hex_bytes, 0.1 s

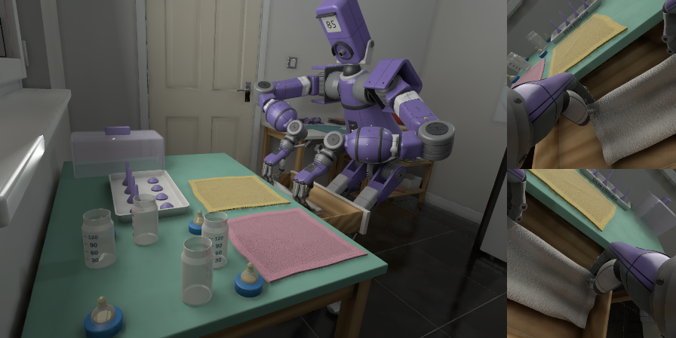R 113 403 1126, 4 100 2, -88 4 -47, 2, tips 15 41 122, 20 59 126, 4 58 125, -13 53 122. L 199 402 955, 4 100 2, 88 -4 47, 1, tips 16 -42 122, 22 -59 125, 4 -58 124, -12 -53 122. Base. Camera 1142, 2 30 95, 100 -7 0

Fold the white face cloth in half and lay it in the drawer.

8097F27A77EE803802FFF8008008008008008007F97EF7F98008008007F881B7B08117FF7FFFFF800800800800800800800800800800800800800800800
